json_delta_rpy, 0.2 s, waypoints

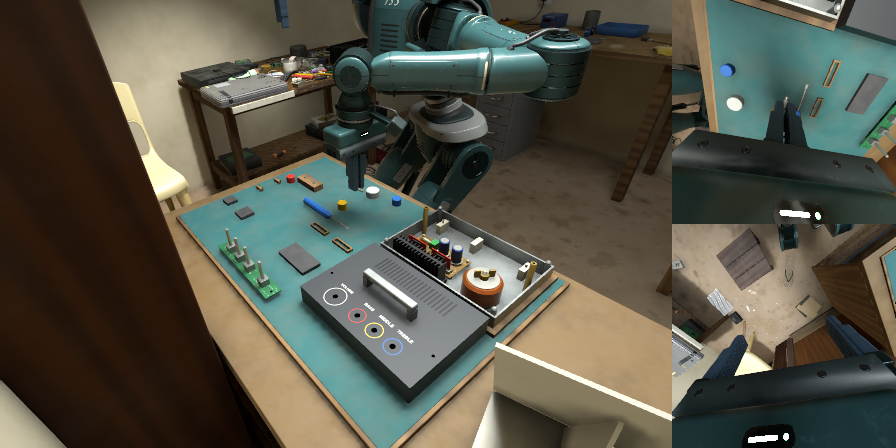R 357 -215 307, 0 0 -100, 0 100 0, 110. L 327 423 101, 2 -1 -100, 91 41 1, 4. Base. Camera 501 1058 477, -16 -80 -58, -97 24 -6

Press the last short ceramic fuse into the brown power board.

{"right": {"position": {"x": 0.1, "y": 0.0, "z": 0.0}, "rotation": {"roll": -0.1, "pitch": 0.0, "yaw": 0.0}}, "left": {"position": {"x": -32.7, "y": 51.7, "z": 4.1}, "rotation": {"roll": 0.5, "pitch": 0.3, "yaw": 0.0}, "grip": 0.00}, "base": {"forward": 0.1, "left": 0.0, "turn_left": 0.0}}
